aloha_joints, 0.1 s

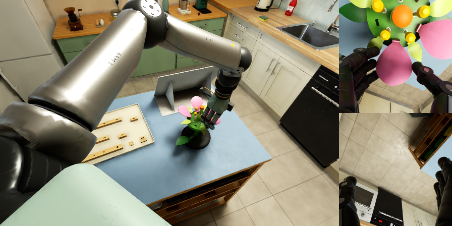R joints -11 146 19 103 -72 53 37, 464 -377 541, 0 0 -100, 0 100 0, 126, tips 0 -75 145, 23 74 147, 0 74 147, -23 74 147. L joints 105 15 -127 77 -62 20 -40, 619 141 215, 1 3 -100, 98 -22 0, 56, tips 0 36 145, 23 -33 146, 0 -38 147, -23 -34 146. Torso joints 911. Base. Head 34 48. Camera 122 42 776, 56 37 -74, 55 -83 0
[1.838, 0.264, -2.215, 1.345, -1.082, 0.349, -0.703, 0.45, 0.000, 0.036, 0.145, 0.023, -0.033, 0.146, 0.000, -0.038, 0.147, -0.023, -0.034, 0.146, -0.192, 2.553, 0.332, 1.793, -1.261, 0.920, 0.653, 1.00, 0.000, -0.075, 0.145, 0.023, 0.074, 0.147, 0.000, 0.074, 0.147, -0.023, 0.074, 0.147, 0.911, 0.000, 0.000, 0.000, 0.585, 0.833]

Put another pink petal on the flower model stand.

[1.837, 0.263, -2.216, 1.343, -1.081, 0.350, -0.704, 0.33, 0.000, 0.034, 0.145, 0.023, -0.033, 0.146, 0.000, -0.034, 0.147, -0.023, -0.034, 0.146, -0.192, 2.553, 0.332, 1.793, -1.261, 0.920, 0.654, 1.00, 0.000, -0.075, 0.145, 0.023, 0.074, 0.147, 0.000, 0.074, 0.147, -0.023, 0.074, 0.147, 0.911, 0.000, 0.000, 0.000, 0.587, 0.833]
